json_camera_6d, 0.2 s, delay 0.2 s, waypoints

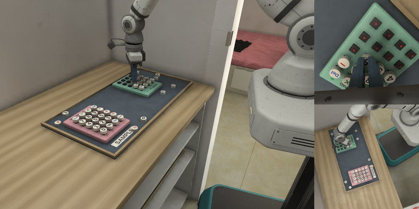R -97 -111 1020, -4 86 51, -26 -50 83, 6. Base. Camera 482, 4 -86 -51
{"arm": {"position": [-0.097, -0.111, 1.020], "rotation": [-0.964, 0.105, -0.246, -0.265, -0.498, 0.826], "gripper": 0.006}, "base": [0.000, 0.000, 0.000]}

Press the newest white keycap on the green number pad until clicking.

{"arm": {"position": [-0.098, -0.096, 1.030], "rotation": [-0.963, 0.106, -0.247, -0.267, -0.493, 0.828], "gripper": 0.008}, "base": [0.000, 0.000, 0.000]}
